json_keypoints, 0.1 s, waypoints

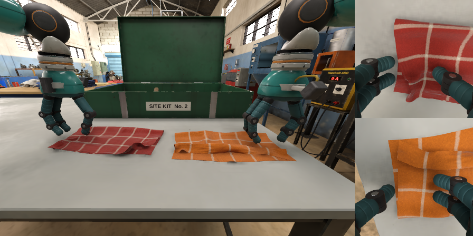R 460 -220 29, 0 2 -100, 5 100 2, 46, tips 0 -32 146, 12 31 147, -12 31 147. L 497 279 29, -1 4 -100, -6 -100 -4, 45, tips 0 32 145, 12 -31 147, -12 -31 146. Base. Head 0 20. Camera 186 0 172, 94 0 -34, 0 -100 0
{"right": {"points": [459.3, -221.7, 148.7, 458.0, -252.7, 28.1, 461.5, -186.5, 29.3], "thumb": [0.0, -32.1, 145.6], "index": [11.5, 31.4, 146.9], "middle": [-11.5, 31.1, 146.7]}, "left": {"points": [498.2, 274.2, 148.7, 495.2, 246.6, 27.5, 499.0, 311.7, 30.2], "thumb": [0.0, 31.6, 145.5], "index": [11.5, -30.8, 146.6], "middle": [-11.5, -30.7, 146.2]}, "base": [0.0, 0.0, 0.000], "head": [0.000, 0.348]}

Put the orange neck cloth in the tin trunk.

{"right": {"points": [459.1, -221.4, 141.7, 458.2, -252.9, 21.2, 461.2, -186.4, 22.2], "thumb": [0.0, -31.8, 145.7], "index": [11.5, 31.7, 147.0], "middle": [-11.5, 31.4, 146.7]}, "left": {"points": [498.1, 274.3, 142.8, 494.9, 246.9, 21.6, 499.3, 311.3, 24.1], "thumb": [0.0, 31.0, 145.5], "index": [11.5, -30.4, 146.6], "middle": [-11.5, -30.3, 146.2]}, "base": [0.6, -0.1, 0.000], "head": [0.002, 0.349]}
